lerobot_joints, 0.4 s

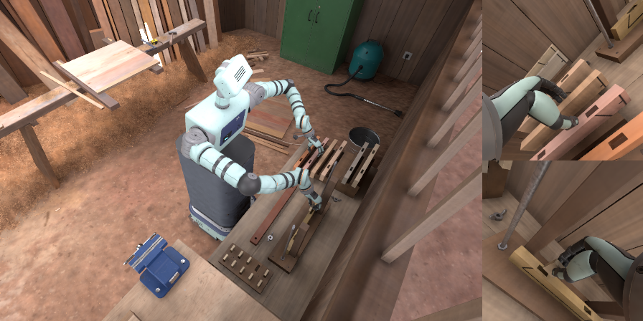R joints 95 27 -96 77 73 -70 107, 603 3 139, -1 -1 -100, 100 0 -1, 6, tips 13 31 104, 17 49 105, 3 49 105. L joints 15 74 -24 128 49 -68 77, 451 322 137, 11 -1 -99, -99 0 -11, 40, tips 13 -13 104, 18 -66 106, 3 -66 105. Torso joints 215. Base. Camera 710 -736 1286, -38 51 -77, 80 60 0
{"right_j1.pos": 95.2, "right_j2.pos": 26.6, "right_j3.pos": -95.5, "right_j4.pos": 76.9, "right_j5.pos": 73.0, "right_j6.pos": -70.2, "right_j7.pos": 107.0, "right_grip.pos": 7, "right_thumb_x.pos": 13.0, "right_thumb_y.pos": 30.7, "right_thumb_z.pos": 104.3, "right_index_x.pos": 17.1, "right_index_y.pos": 49.4, "right_index_z.pos": 104.9, "right_middle_x.pos": 3.3, "right_middle_y.pos": 49.1, "right_middle_z.pos": 105.4, "left_j1.pos": 14.7, "left_j2.pos": 74.4, "left_j3.pos": -23.7, "left_j4.pos": 127.5, "left_j5.pos": 48.7, "left_j6.pos": -67.6, "left_j7.pos": 77.3, "left_grip.pos": 50, "left_thumb_x.pos": 12.9, "left_thumb_y.pos": -12.8, "left_thumb_z.pos": 104.4, "left_index_x.pos": 17.5, "left_index_y.pos": -65.8, "left_index_z.pos": 105.5, "left_middle_x.pos": 3.2, "left_middle_y.pos": -66.0, "left_middle_z.pos": 105.2, "t1.pos": 215.1, "forward.pos": 0.0, "left.pos": 0.0, "turn_left.pos": 0.0}

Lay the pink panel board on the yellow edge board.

{"right_j1.pos": 94.3, "right_j2.pos": 24.9, "right_j3.pos": -95.4, "right_j4.pos": 73.6, "right_j5.pos": 72.0, "right_j6.pos": -68.6, "right_j7.pos": 105.5, "right_grip.pos": 0, "right_thumb_x.pos": 13.2, "right_thumb_y.pos": 37.1, "right_thumb_z.pos": 102.5, "right_index_x.pos": 17.0, "right_index_y.pos": 45.3, "right_index_z.pos": 103.5, "right_middle_x.pos": 3.5, "right_middle_y.pos": 46.5, "right_middle_z.pos": 104.8, "left_j1.pos": 4.4, "left_j2.pos": 80.2, "left_j3.pos": -19.3, "left_j4.pos": 121.5, "left_j5.pos": 44.8, "left_j6.pos": -50.7, "left_j7.pos": 70.0, "left_grip.pos": 50, "left_thumb_x.pos": 13.1, "left_thumb_y.pos": -13.1, "left_thumb_z.pos": 104.4, "left_index_x.pos": 17.3, "left_index_y.pos": -66.4, "left_index_z.pos": 105.2, "left_middle_x.pos": 3.2, "left_middle_y.pos": -66.3, "left_middle_z.pos": 105.5, "t1.pos": 215.0, "forward.pos": 0.0, "left.pos": 0.0, "turn_left.pos": 0.0}
